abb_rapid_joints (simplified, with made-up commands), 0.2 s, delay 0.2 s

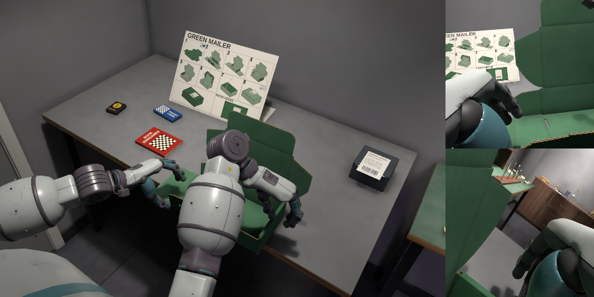R joints 32 -7 -20 90 -50 -115 78, 666 -136 108, 3 -18 -98, 17 -97 18, 26, tips 22 35 153, 30 81 154, 5 82 155. L joints 3 37 -19 117 9 -36 60, 590 188 66, 38 -45 -81, -92 -20 -33, 76, tips 21 -10 153, 30 -106 155, 6 -106 155. Torso joints 562. Base. Camera 51 -365 900, 62 43 -66, 58 -82 2
T_ROB_R: MoveAbsJ [32.2,-6.9,-19.8,90.1,-50.3,-114.8,78.5], v10, fine, tool0;
T_ROB_R: g_MoveTo 26.2;
T_ROB_R: Set_thumb [21.5,34.7,153.1];
T_ROB_R: Set_index [30.0,81.1,154.4];
T_ROB_R: Set_middle [5.5,81.6,154.8];
T_ROB_L: MoveAbsJ [3.3,37.2,-19.5,116.7,8.9,-35.8,59.7], v10, fine, tool0;
T_ROB_L: g_MoveTo 75.7;
T_ROB_L: Set_thumb [21.5,-10.0,153.4];
T_ROB_L: Set_index [29.5,-105.8,154.7];
T_ROB_L: Set_middle [5.6,-106.3,154.6];
Set_torso [561.5];
Set_base [0.0,0.0,0.0];

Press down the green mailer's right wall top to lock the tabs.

T_ROB_R: MoveAbsJ [32.5,-4.7,-21.9,89.2,-46.8,-115.0,81.2], v60, fine, tool0;
T_ROB_R: g_MoveTo 26.5;
T_ROB_R: Set_thumb [21.2,34.4,152.9];
T_ROB_R: Set_index [30.0,81.0,154.4];
T_ROB_R: Set_middle [5.5,81.5,154.3];
T_ROB_L: MoveAbsJ [3.6,37.2,-19.5,116.7,9.0,-35.9,59.6], v30, fine, tool0;
T_ROB_L: g_MoveTo 75.4;
T_ROB_L: Set_thumb [21.4,-10.6,153.4];
T_ROB_L: Set_index [30.1,-106.3,154.8];
T_ROB_L: Set_middle [5.5,-105.9,154.6];
Set_torso [560.6];
Set_base [0.1,0.0,0.0];
